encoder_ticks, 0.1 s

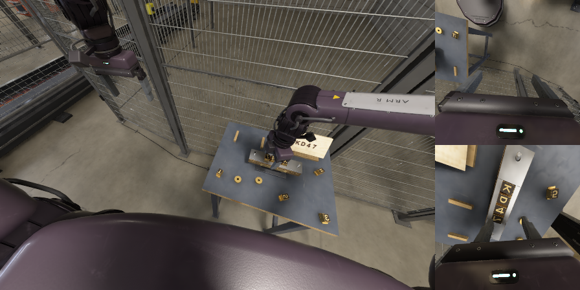R joints 107 34 -118 107 -68 8 53, 453 -144 103, 0 0 -100, -95 -30 0, 62. L joints -21 137 27 99 -80 42 123, 461 355 336, 0 0 -100, 0 100 0, 110. Torso joints 773. Base. Camera 127 14 622, 56 11 -82, 19 -98 0
3264,2440,703,3267,1271,2136,2657,62,1811,3605,2355,3173,1142,2526,3446,110,773,0,0,2048

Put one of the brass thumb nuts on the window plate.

3276,2388,690,3298,1299,2137,2459,45,1811,3605,2355,3173,1142,2526,3446,110,773,0,0,2048
